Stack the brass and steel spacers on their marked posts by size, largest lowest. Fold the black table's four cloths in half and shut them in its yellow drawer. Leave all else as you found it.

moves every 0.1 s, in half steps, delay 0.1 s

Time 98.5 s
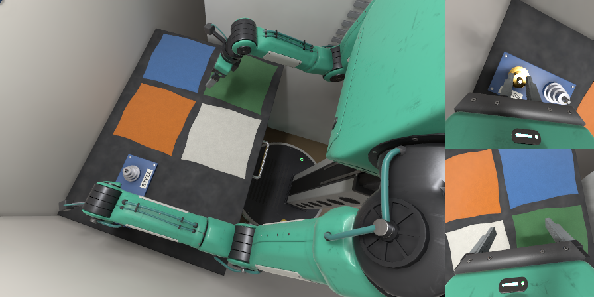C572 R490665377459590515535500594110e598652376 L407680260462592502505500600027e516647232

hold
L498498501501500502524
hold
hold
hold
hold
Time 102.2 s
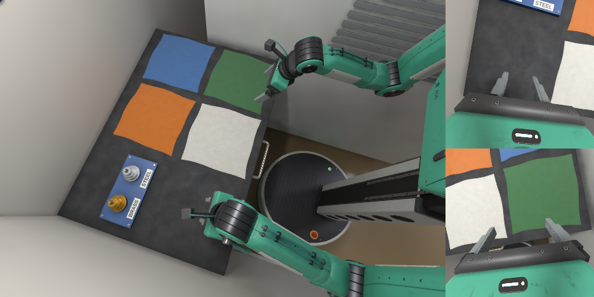C572 R536665362459590515535500594110e641652361 L489667253462592510526500597051e583651209

B459499500
B471500500
B483500499
hold
hold
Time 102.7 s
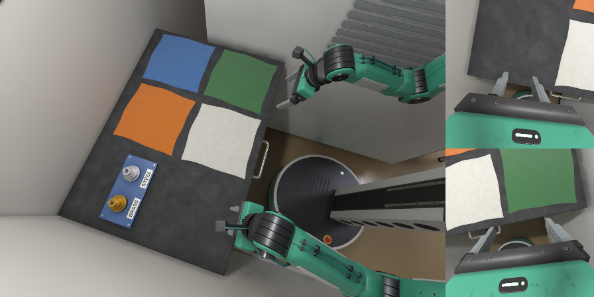C572 R553665356459590515535500594110e660652354 L504667248462592510526500596051e601651203

hold
hold
hold
hold
hold
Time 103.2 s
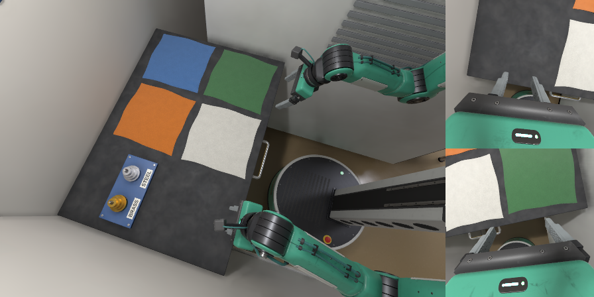C572 R552665356459590515535500594110e660652354 L504667248463592510526500596051e601651203

hold
hold
hold
L504498501
L509506507496508501500
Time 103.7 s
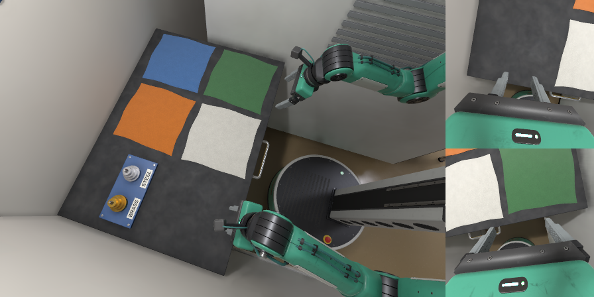C572 R552666356459590515535500594110e660652354 L504667248463592510526500596051e601651203

L517520524489520504500e513502508
L532538542481536507500e528506518
L548550561474550510500e539506520
L562556577468564512500e548506521
L578556593465576515500e556504524
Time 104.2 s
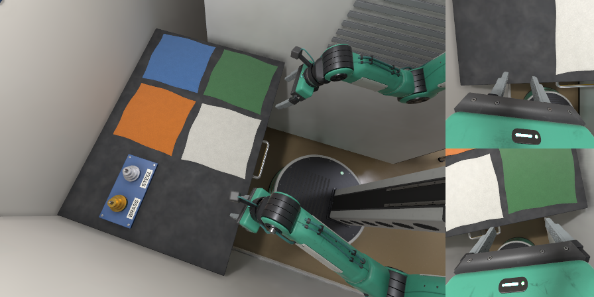C572 R552665356459590515535500594110e660652354 L512677259460592507555518582051e607652205

L591552603464582517500e561502527
L597542607463586520500e561498527
L599530609465584521500e561496527
L596518601471576519500e556496524
L587508587475566518500e547494519
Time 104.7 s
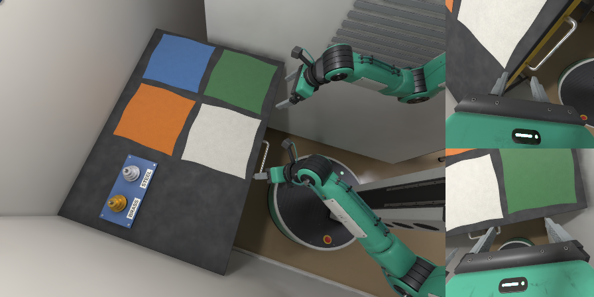C572 R552665357459590515535500594110e660652354 L537689287451586510587548511051e624652212

L570500570483554517500e537494514
L547498547490536512500e524496508
L525498523496518506500e512498504
Le503500501
L502498499500500500500
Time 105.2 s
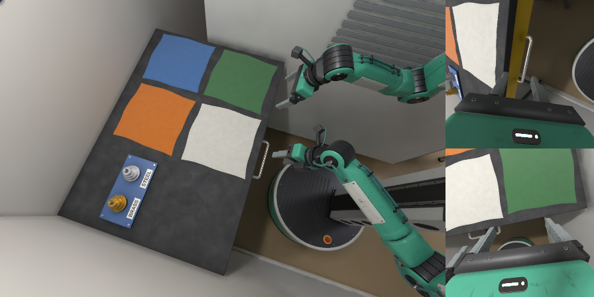C572 R552666357459590515535501594110e660652354 L550689301446582518578557474051e633651215

hold
hold
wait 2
L501500496
hold
L503498497
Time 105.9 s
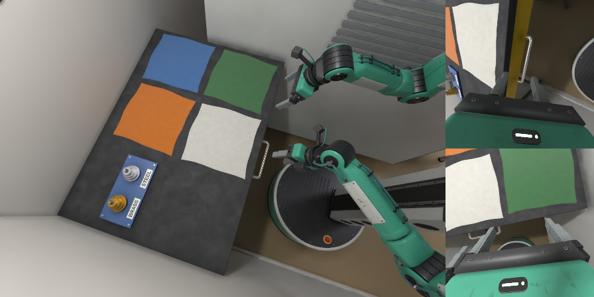C572 R552666357459590515535501594110e660652354 L550689301446583517578556474051e633651215

hold
hold
L496512501500500500488
L492526503
L487540505
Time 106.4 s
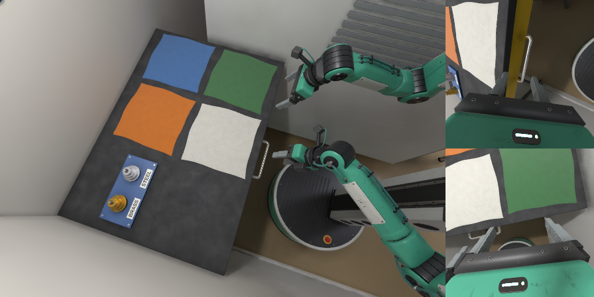C572 R552665357459590515535501594110e660652354 L550690301446583517578556474043e632651215

L484552508
L482558509
L484556508
L487542505
L494526502
